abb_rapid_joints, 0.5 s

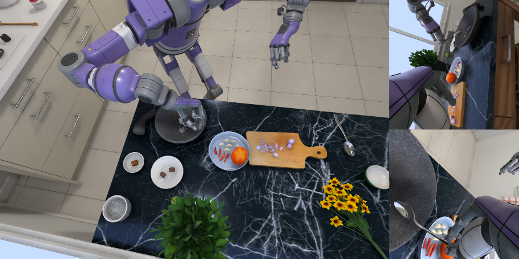R joints 91 88 -53 125 102 -53 -81, 476 -275 142, 68 -9 -73, -12 97 -23, 0, tips 15 39 124, 24 52 125, 6 51 126, -10 43 55. L joints 112 76 -72 134 91 -45 -40, 458 150 160, 55 -5 -83, -4 100 -9, 25, tips 15 -19 125, 15 -74 126, 6 -44 74, -10 -40 66. Torso joints 347. Camera 746 -420 773, -38 19 -91, 58 81 -7
T_ROB_R: MoveAbsJ [91.4,87.8,-53.0,124.8,101.7,-52.6,-81.3], vmax, fine, tool0;
T_ROB_R: g_MoveTo 0.0;
T_ROB_R: Set_thumb [15.1,39.0,124.3];
T_ROB_R: Set_index [23.7,52.1,125.5];
T_ROB_R: Set_middle [6.2,50.7,125.8];
T_ROB_R: Set_ring [-10.1,43.1,55.4];
T_ROB_L: MoveAbsJ [112.1,76.4,-72.0,133.6,91.0,-45.4,-39.6], vmax, fine, tool0;
T_ROB_L: g_MoveTo 24.9;
T_ROB_L: Set_thumb [15.0,-19.0,124.8];
T_ROB_L: Set_index [15.0,-74.2,125.6];
T_ROB_L: Set_middle [6.3,-43.6,74.0];
T_ROB_L: Set_ring [-9.8,-40.5,65.7];
Set_torso [346.5];

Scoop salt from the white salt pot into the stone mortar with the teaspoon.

T_ROB_R: MoveAbsJ [91.8,88.7,-52.5,124.8,101.8,-53.2,-81.3], vmax, fine, tool0;
T_ROB_R: Set_thumb [13.6,50.1,120.4];
T_ROB_R: Set_index [22.1,46.8,123.5];
T_ROB_R: Set_middle [5.7,45.1,122.6];
T_ROB_L: MoveAbsJ [112.1,76.5,-72.0,133.6,91.0,-45.4,-39.6], vmax, fine, tool0;
T_ROB_L: Set_thumb [15.1,-19.1,124.8];
T_ROB_L: Set_index [15.4,-74.2,125.6];
T_ROB_L: Set_middle [6.3,-43.9,74.1];
T_ROB_L: Set_ring [-9.8,-40.4,65.8];
